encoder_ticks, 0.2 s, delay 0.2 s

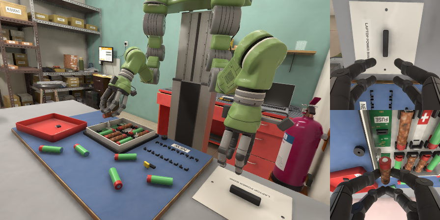R joints -27 -31 55 92 134 103 83, 490 -59 100, 54 0 -84, 1 100 0, 12, tips 18 -13 145, 18 15 146, -18 5 145, -18 -4 145. L joints 30 0 53 60 61 -149 -150, 471 424 88, 0 0 -100, 100 -2 0, 31, tips 19 24 147, 18 -24 147, -18 -24 146, -18 24 146. Torso joints 711. Base. Camera 878 488 314, -78 -55 -28, -59 80 9
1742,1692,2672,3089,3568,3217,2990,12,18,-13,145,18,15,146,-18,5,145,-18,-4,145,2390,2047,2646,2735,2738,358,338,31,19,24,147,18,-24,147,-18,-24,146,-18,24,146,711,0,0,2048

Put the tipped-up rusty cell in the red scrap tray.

1933,1777,2654,3021,3686,3171,2840,0,18,21,123,18,-33,109,-18,-39,106,-18,40,105,2390,2047,2647,2735,2738,357,338,31,19,23,146,18,-24,147,-18,-23,146,-18,23,146,711,0,0,2048
